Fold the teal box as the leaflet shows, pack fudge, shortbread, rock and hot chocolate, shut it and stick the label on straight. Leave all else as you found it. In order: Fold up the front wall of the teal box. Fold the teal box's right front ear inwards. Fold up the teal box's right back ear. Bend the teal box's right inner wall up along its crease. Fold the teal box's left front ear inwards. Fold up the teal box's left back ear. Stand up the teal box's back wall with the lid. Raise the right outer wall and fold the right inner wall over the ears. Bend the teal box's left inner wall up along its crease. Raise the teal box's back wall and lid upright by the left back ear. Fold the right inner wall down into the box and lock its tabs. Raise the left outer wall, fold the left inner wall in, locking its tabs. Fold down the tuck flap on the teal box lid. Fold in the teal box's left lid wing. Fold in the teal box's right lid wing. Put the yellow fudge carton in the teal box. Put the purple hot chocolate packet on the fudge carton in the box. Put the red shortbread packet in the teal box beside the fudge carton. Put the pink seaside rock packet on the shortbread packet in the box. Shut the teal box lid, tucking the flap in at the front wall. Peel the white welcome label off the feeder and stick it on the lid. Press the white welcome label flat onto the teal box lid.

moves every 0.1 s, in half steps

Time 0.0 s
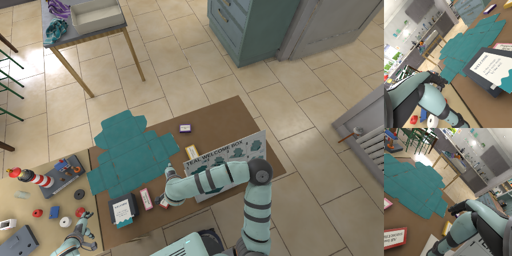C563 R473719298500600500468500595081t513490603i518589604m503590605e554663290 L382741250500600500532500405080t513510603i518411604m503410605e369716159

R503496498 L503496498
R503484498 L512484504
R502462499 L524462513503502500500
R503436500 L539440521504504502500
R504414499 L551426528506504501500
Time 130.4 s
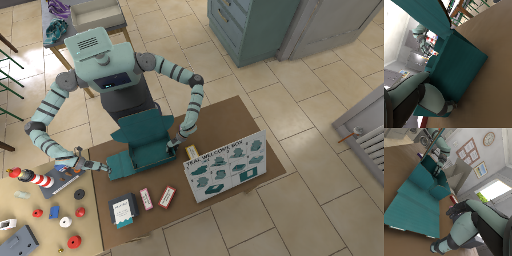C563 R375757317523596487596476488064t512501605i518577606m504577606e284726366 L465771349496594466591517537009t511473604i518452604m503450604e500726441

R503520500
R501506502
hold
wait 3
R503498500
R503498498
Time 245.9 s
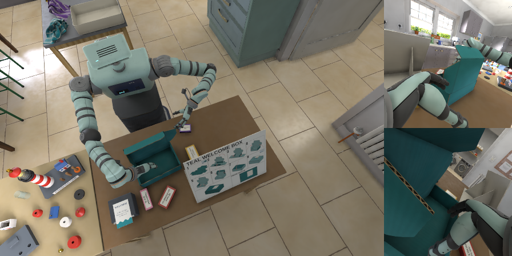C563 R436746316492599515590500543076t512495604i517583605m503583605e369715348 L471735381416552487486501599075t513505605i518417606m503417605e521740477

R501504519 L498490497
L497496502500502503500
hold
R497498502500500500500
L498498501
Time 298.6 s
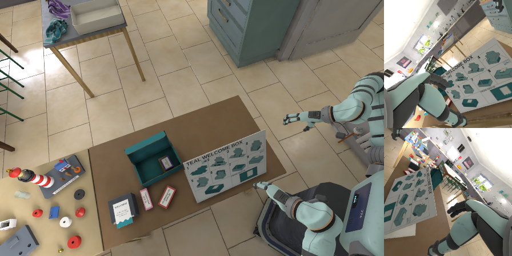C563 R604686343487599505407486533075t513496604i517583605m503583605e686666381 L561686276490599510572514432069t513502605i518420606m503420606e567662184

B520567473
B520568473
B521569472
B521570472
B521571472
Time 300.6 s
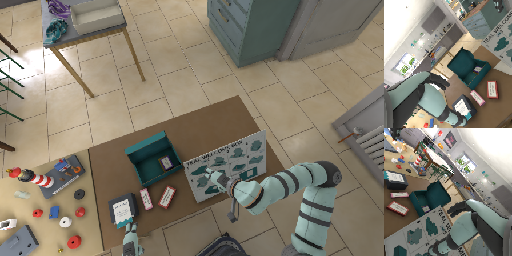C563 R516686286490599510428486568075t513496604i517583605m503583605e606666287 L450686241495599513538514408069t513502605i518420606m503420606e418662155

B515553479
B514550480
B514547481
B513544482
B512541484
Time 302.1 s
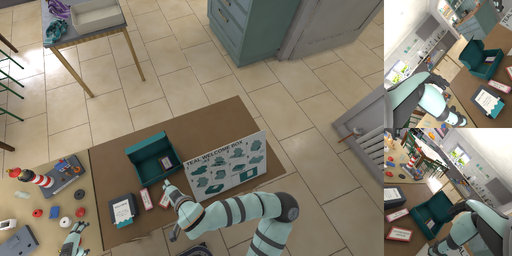C563 R479686275492599511439486578075t513496604i517583605m503583605e569666263 L407686240497599514524514404069t513502605i518420606m503420606e363662160

hold
hold
hold
hold
hold
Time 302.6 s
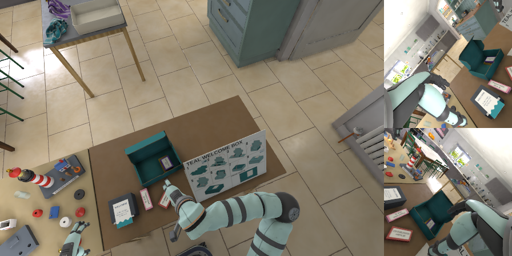C563 R480686275491599511439486578075t513496604i517583605m503583605e569666263 L408686241496599514524514404069t513502605i518420606m503420606e363662160

hold
hold
hold
B501501499
B508507494
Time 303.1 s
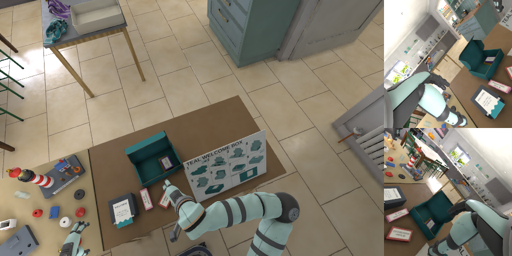C563 R480686275491599511439486578075t513496604i517583605m503583605e569666263 L408685241496599514523514404069t513502605i518420606m503420606e363662160

B519517486
B530526478
B537531474
B538532473
B534529475
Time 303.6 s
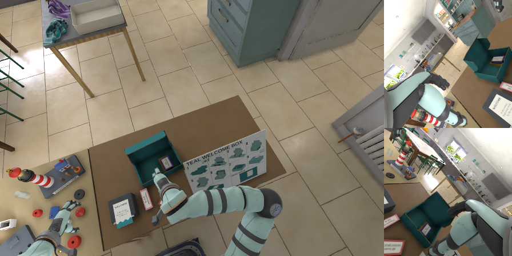C563 R468686287493599511446487583075t513496604i517583605m503583605e558666266 L393687259498599513515514402069t513502605i518420606m503420606e345662180

B525522481
B512511491
hold
hold
hold
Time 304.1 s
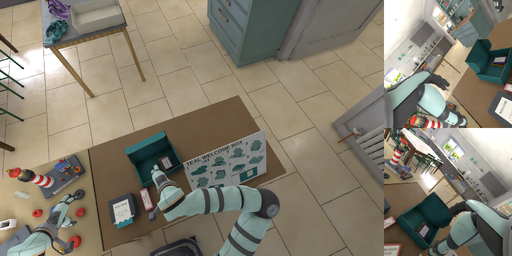C563 R468685288492599512449485585075t513496604i517583605m503583605e555665266 L392685262498599514512515402069t513502605i518420606m503420606e338661188

hold
hold
hold
hold
hold
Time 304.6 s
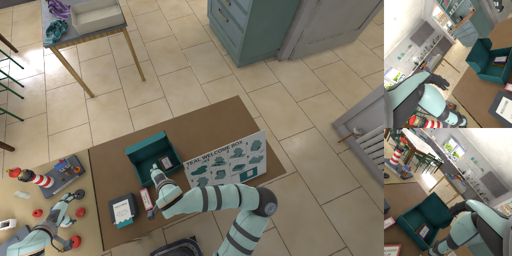C563 R466686289493599512448486585075t513496604i517583605m503583605e554666267 L391686263498599514513514402069t513502605i518420606m503420606e338662188

hold
R524498496t500502500i500497500m500499500 L525518507502516503500t500502500i500497500m500498500
R549502493t500506500i500493500m500493500 L547542518503534505500t500507499i500492499m500492500
R575502491m500489500 L562556522503546508500t500508499i500492499m500491500
R590502488t499505500i500493500m500495500 L573562524504554509500
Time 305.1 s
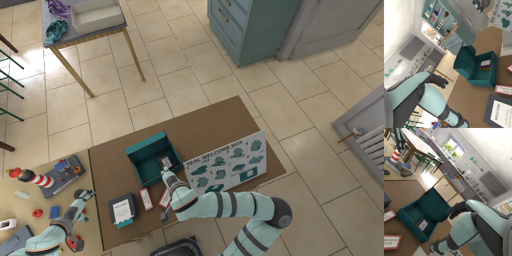C563 R476686288493599512448486585064t513501604i517577605m503577605e564667259 L400694266497599516490516402080t513508604i518413605m503413606e338666194

R581502487t499505500i500495500m500495500 L575562523506558508500
R561500489t500505500i500495500m500499500 L571562521506560508500
R530498494t501515500i500490501m500494500 L565560523506560508500
R508498497499502498500t500502500i500498500m500499500 L563560524506558508500
Ri500502500 L563560524506558508500
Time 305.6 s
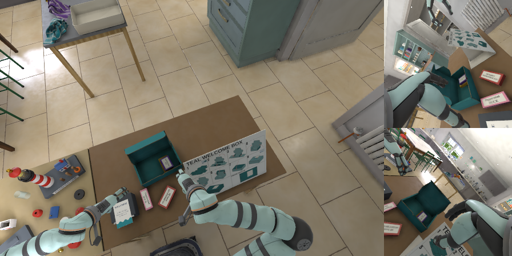C563 R490687286493599512449486585047t513511605i517568605m503571605e575668246 L421713274500597522434517427080t513510603i518412605m503411606e341681210

L562556522507558510500
L564554521507558510500
L564556521506558508500
L564556521506558508500
L562556522507558510500
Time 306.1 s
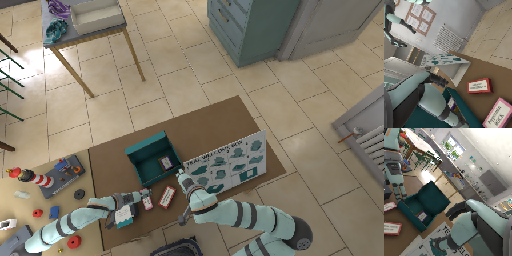C563 R490687286493599512449486585052t513507604i517572605m503572605e575667246 L439729281505596526404512473080t513510603i518412605m503411606e352697225

L563558524507558510500
L566560524507560510500
L571562524507558510500
L571562524507556510500
L562556522506550508500
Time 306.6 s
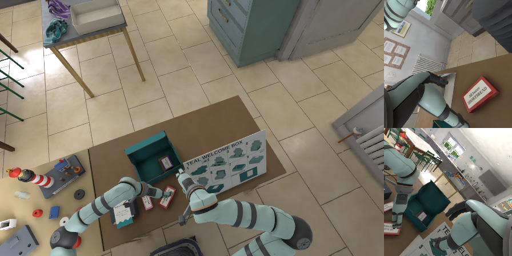C563 R490687286493599512449486585052t513507604i517572605m503572605e575667246 L458747288511596526404503528080t513510603i518412605m503411606e374709238

L552546518505540507500
L527524508505522504500
L507504500
hold
hold
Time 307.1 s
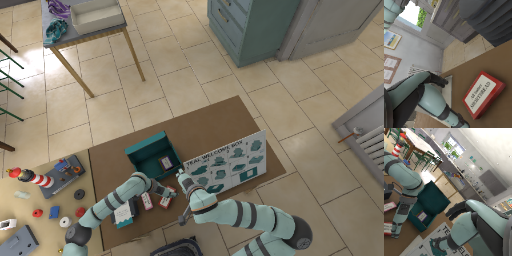C563 R490687286493599512449486585052t513507604i517572605m503572605e575667246 L464752290512596527409500541080t513510603i518412605m503411606e385713241

hold
hold
R499496498 L496498498
R499496498
hold
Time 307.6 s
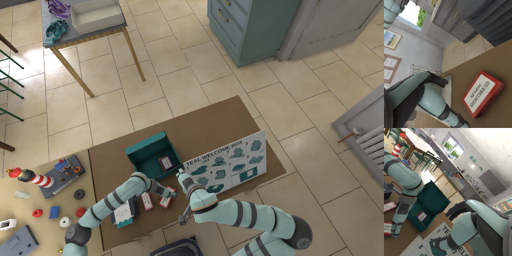C563 R490687286493599512449486585052t513507604i517572605m503572605e575668246 L463752290512596527409500541080t513510603i518412605m503411606e385713241

L498496497
hold
hold
L495510489t500491501i500505501m500505500
L489526481i500505501m500510500
L487542475i500503500m500504500
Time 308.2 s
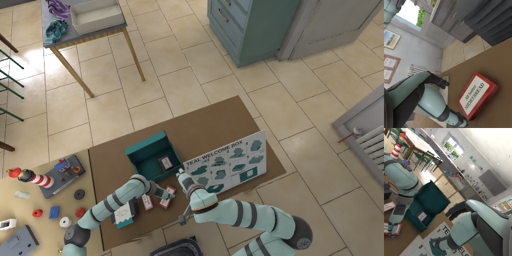C563 R490687286493599512449486585052t513507604i517572605m503572605e575668246 L462757288512596527409500541071t513502605i518419607m503417606e383715240

L486552473i500499499m500504500
L490548482m500503500
L497542492
L499536496t500495501i500495499m500500499
L500530497t500499500i500494498m500501500
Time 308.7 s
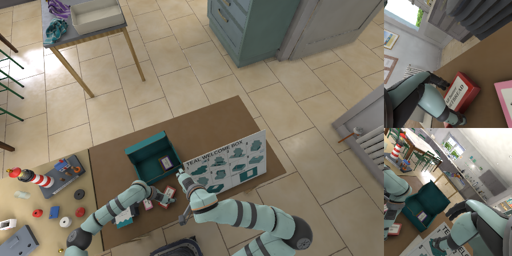C563 R490687286493599512449486585052t513507604i517572605m503572605e575668246 L460769285512596527409500541067t513499605i517419607m504420605e381723236

L500514497i500498499
R498496497 Li500500499
L498498497i500499499
Li500497498
L499496498t500498500i500496498m500503500
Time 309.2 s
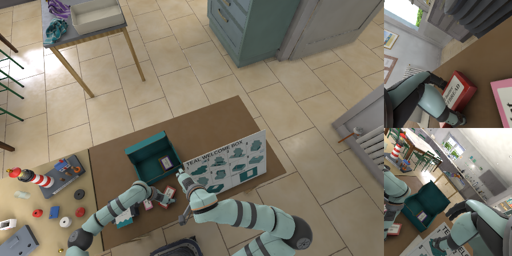C563 R490687286493599512449486585052t513507604i517572605m503572605e575668246 L460771285512596527409500541066t513500604i517421607m504421606e382725236

Lt500495500i500492498m500505500
Lt500495500
Lt500495500m500505500
Lt500495500m500505500
Lt499495500m500505500
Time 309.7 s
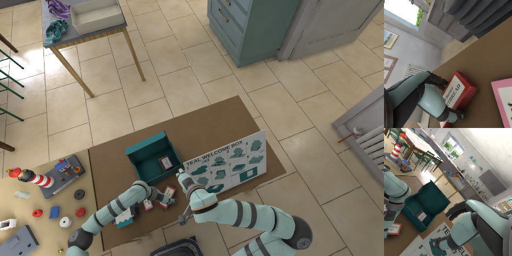C563 R490687286493599512449486585052t513507604i517572605m503572605e575668246 L460771285512596527409500541060t513493604i517413605m504428606e382725236

Lt499495500m500500499
Lt500498500i500501500m500501499
Lt500496500i500503501
Lm500503500
Li500502501m500504500
hold
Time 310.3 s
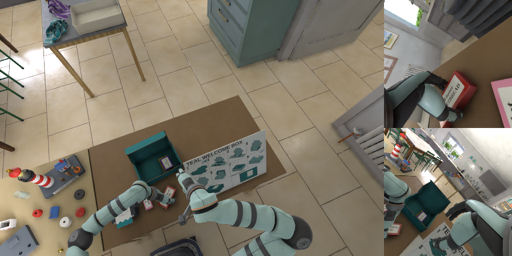C563 R490687286493599512449486585052t513507604i517572605m503572605e575668246 L460771285512596527409500541057t513491605i517416606m504428605e382725236

hold
L499492498
L499488498
L499484496
L499482496
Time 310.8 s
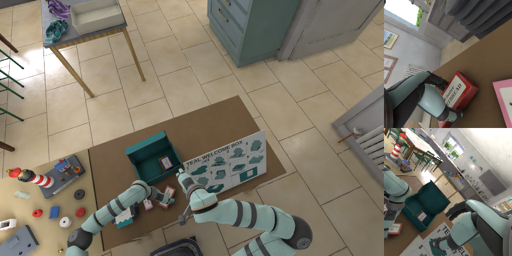C563 R490687286493599512449486585052t513507604i517572605m503572605e575668246 L460769285512596527409500541056t513492605i517417606m503428605e382724236

L499486498
L499492498
hold
hold
Li501499500
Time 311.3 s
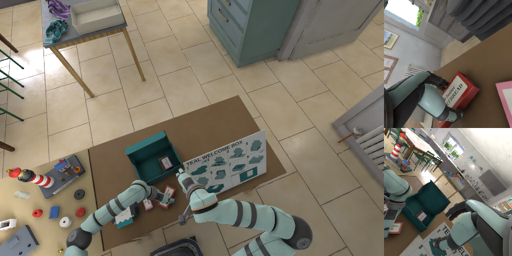C563 R490687286493599512449486585052t513507604i517572605m503572605e575668246 L461768285512596527409500541056t513492605i517417606m503428605e381723236

Li501500500
Li501503501
hold
Li500503501
Li500501500
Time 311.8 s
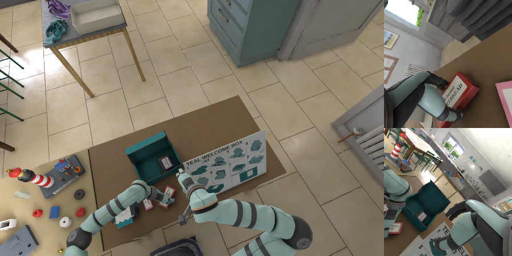C563 R490687286493599512449486585052t513507604i517572605m503572605e575668246 L460768285512596527409500541055t513492605i518419607m503428605e381723236

hold
Li500499500
hold
hold
L498504497t500501500i499497498m499500500
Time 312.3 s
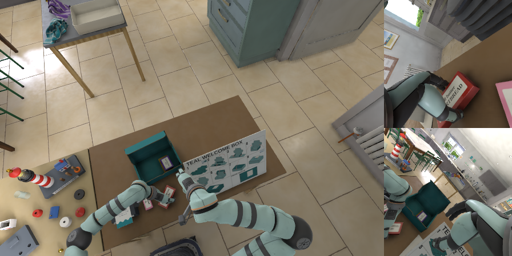C563 R490687286493599512449486585052t513507604i517572605m503572605e575668246 L460768285512596527409500541055t513492605i518420607m503428605e381723236

L498512497m499500500
L500508497m500501500
L500500497m501500500
hold
Li501496498
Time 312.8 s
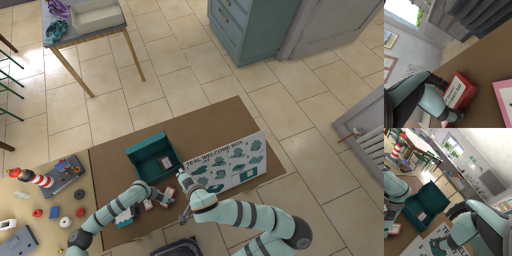C563 R490687286493599512449486585052t513507604i517572605m503572605e575667246 L460770285512596527409500541056t513493605i517421607m504428605e382724236

Lt500496500i501495499m500502500
Lt500494500i500496499m500503500
Lt500494500
Lt500494500i500501500m500503500
Lm500504499
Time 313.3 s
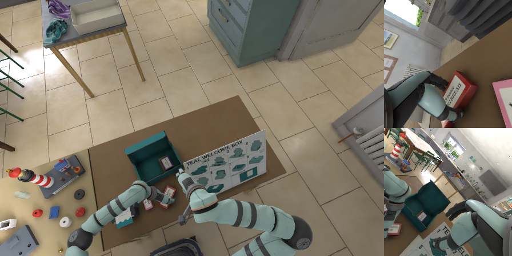C563 R490687286493599512449486585052t513507604i517572605m503572605e575668246 L460770285512596527409500541056t513491605i517417606m504428606e382724236

Lm500505499
hold
hold
L499498498492500503500t500497500m500502500
L500500500487500506500t500499500m501500500
L500500500486500508500t500501500i500499500m500499500
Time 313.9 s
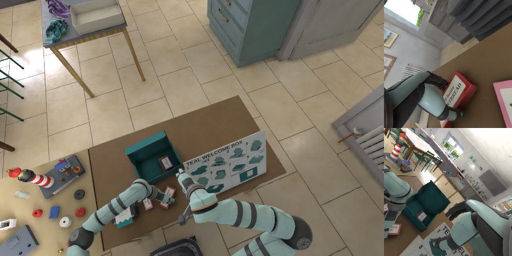C563 R490687286493599512449486585052t513507604i517572605m503572605e575667246 L461770285510597522409500541055t513491605i518419606m503427605e384723237

L500500500487500506500t500502500i500498500m500498500
L499498498492500503500t500503500i500497499m500498500
Lt500503500m500497500
Lt500513500i500496499m500490500
Li500494498
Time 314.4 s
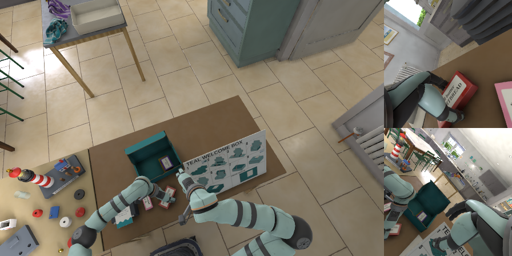C563 R490687286493599512449486585052t513507604i517572605m503572605e575668246 L460771285507598516409500541064t513497605i518418606m504422605e387722238

Li500494498
Lt500505499m500496500
Lt500506498i500496499m500494500
hold
hold
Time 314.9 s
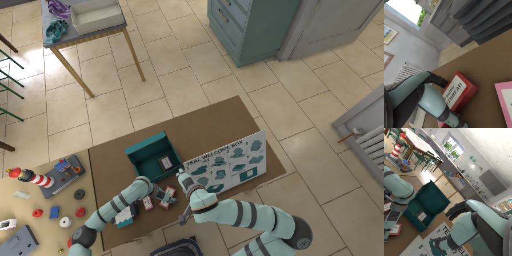C563 R490687286493599512449486585052t513507604i517572605m503572605e575668246 L460771285507598516409500541080t513510603i518411604m503411605e387722238

hold
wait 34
L501498494t500495501i500504501m500501500
L501496492500498500500t500490502i500507501m500507500
L500496493t500490502i500507501m500512500
Lt499493501i500505500
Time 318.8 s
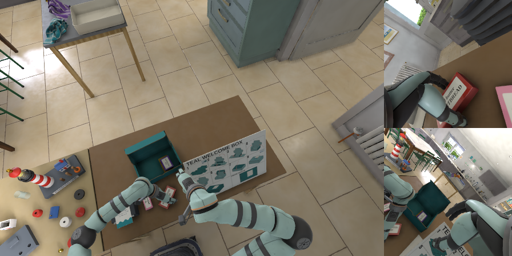C563 R490687286493599512449486585052t513507604i517572605m503572605e575668246 L461771284507598516408500540070t513501605i518418605m503419605e386722238

Li500505500m500505500
Lt500496500i500503500m500500499
Lt501485500i500509501m500504500
Lt500499500i500502500m500501500
Lt500504499i500499499
Li500496499m500498500
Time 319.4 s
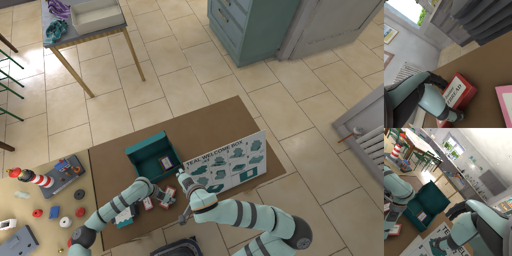C563 R490687286493599512449486585052t513507604i517572605m503572605e575668246 L461771284507599516408500540058t513495605i518425606m503423605e386722238

Lt500500499i500501500m500503500
Lt500495500i500506500m500505500
Lt500494500
Lt500494500i500505500m500505500
Lt500495500i500499500m500505500
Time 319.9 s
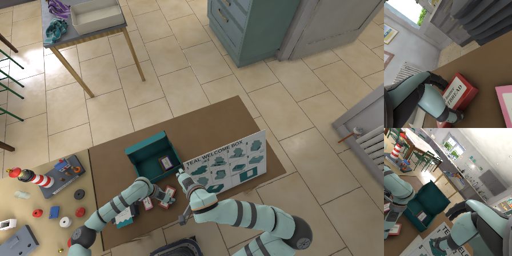C563 R490687286493599512449486585052t513507604i517572605m503572605e575668246 L461771284507599516408500540052t513493604i518428605m504428605e386722238

Lt499500500m500505500
Lt500497500i500503500m500501500
Lt500493500i500505500
hold
Li500504500m500502500
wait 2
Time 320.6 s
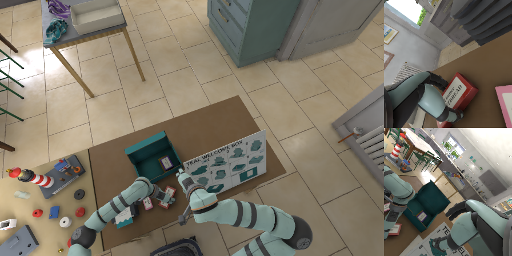C563 R490687286493599512449486585052t513507604i517572605m503572605e575668246 L461771284507599516408500540050t513492604i518429605m503429605e386722238

L500476497
L499450498
L498426497
L499410498
L493406505500494500500e489440512
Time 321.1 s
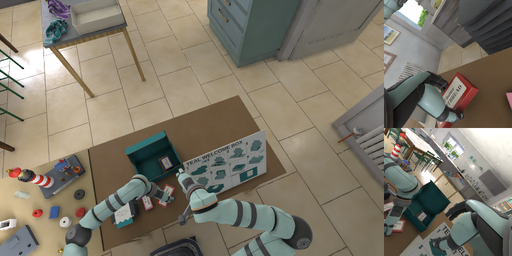C563 R490687286493599512449486585052t513507604i517572605m503572605e575667246 L461759284507598516408500540050t513492604i518429605m503429606e384714240

L485412518500484500500
L470444541502464499500
L457480560502446499500
L451498569503440500500
L451504569503440500500
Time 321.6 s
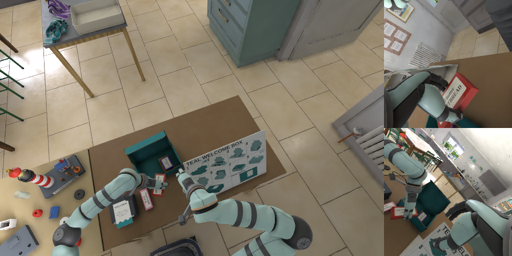C563 R490687286493599512449486585052t513507604i517572605m503572605e575667246 L452745297500598518400499504050t513492604i518429605m503429606e378704240

L452506568504440499500
L452506568504440499500
L457506557503448500500
L468504545504460502500
L483500524504478502500
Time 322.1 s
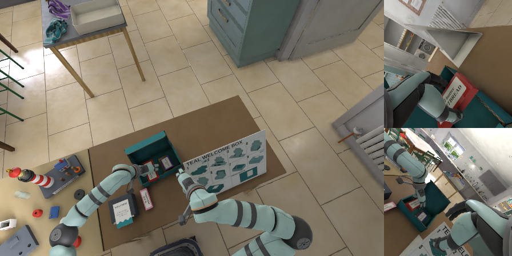C563 R490687286493599512449486585052t513507604i517572605m503572605e575667246 L440747314491598518410500456050t513492604i518429605m503429606e378702241

L493498505503492500500
L498498497
hold
hold
hold
L491498511
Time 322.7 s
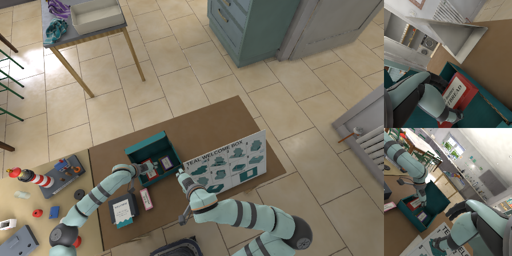C563 R490687286493599512449486585052t513507604i517572605m503572605e575667246 L440747315490598518412500453050t513492604i518429605m503429606e378702241

L483504524
L481522528
L483540524500498500500
L489554512
L496560501e517530500
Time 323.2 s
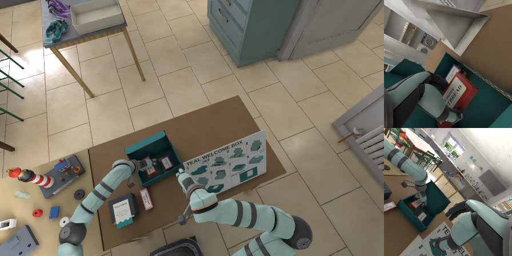C563 R490687286493599512449486585052t513507604i517572605m503572605e575667246 L436756322490598518412500452050t513492604i518429605m503429606e383708241

L499556496
L499548496
L499536496
L500522497
L499508498
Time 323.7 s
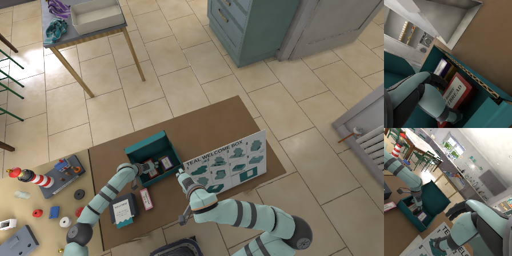C563 R490687286493599512449486585052t513507604i517572605m503572605e575667246 L436769322490598518412500452050t513492604i518429605m503429606e386714241

L499500496
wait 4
L499494496
hold
hold
hold
Lt501497500i500502500m500501500
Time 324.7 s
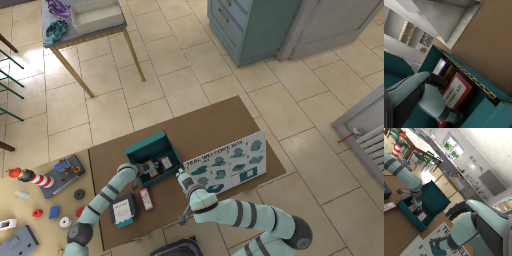C563 R490687286493599512449486585052t513507604i517572605m503572605e575667246 L436769322490598518412500452050t513492604i518429605m503429606e386714241

Lt501500500i500501500m500501500
Lt500501500i500499500m500499500
Lt499502500i500498500m500498500
Lt499502500i500497500m500497500
Lt500503500i500497500m500496500
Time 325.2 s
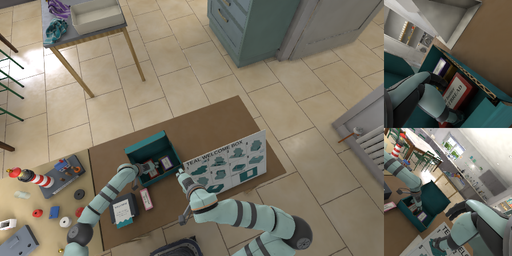C563 R490687286493599512449486585052t513507604i517572605m503572605e575667246 L436769322490598518412500452054t513494604i518427605m503428606e386714241

Lt500505500i500495500m500495500
hold
hold
hold
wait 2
L499488496
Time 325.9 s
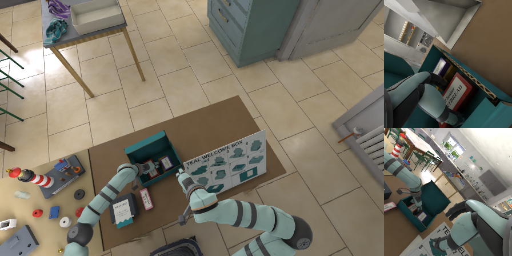C563 R490687286493599512449486585052t513507604i517572605m503572605e575667246 L436769322490598518412500452064t513499605i518422605m503422606e386714241

L500472493
L502452489503500500500
L506432484504500502500
L510420473508500504500
L513418459510502508500
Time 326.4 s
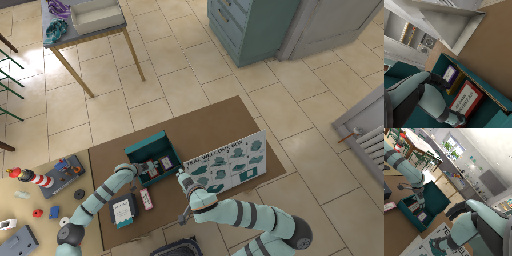C563 R490687286493599512449486585052t513507604i517572605m503572605e575667246 L437756319488597522412500452064t513499605i518422605m503422606e379706240

L502436437505502507500e452448487
L488468410492504506500
L478492396485506506500
L472502395482506505500
L475506410482504503500
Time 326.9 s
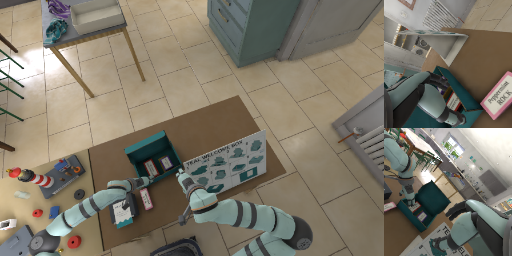C563 R490687286493599512449486585052t513507604i517572605m503572605e575667246 L434748296483597518411492456064t513499605i518422605m503422606e364696234

L483506431484502502500
L489502456490502502500
L495500479
hold
hold
